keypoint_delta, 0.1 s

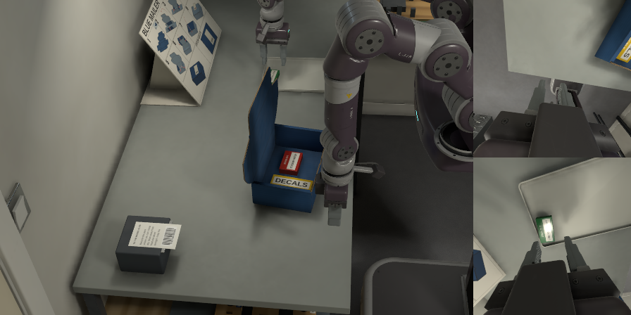R 32 1231 1740, 1 100 -1, 98 -1 -22, 49. L 144 1179 1047, -1 100 0, 15 1 99, 28. Base. Camera 1321, -5 68 73, 100 7 0

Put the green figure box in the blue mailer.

R493503512499501502498501496 L500500500 B500500500
